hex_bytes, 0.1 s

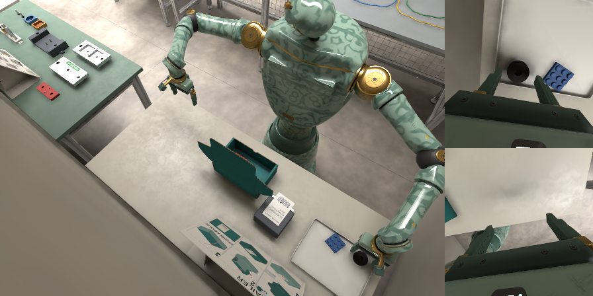R -246 938 805, 0 100 0, -81 0 59, 110. L 437 1077 129, -9 99 -11, -78 0 62, 68. Base. Camera 1919, -7 87 49, 100 8 0

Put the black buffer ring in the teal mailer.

8008008008008008000007F380284B80080080060F800800800
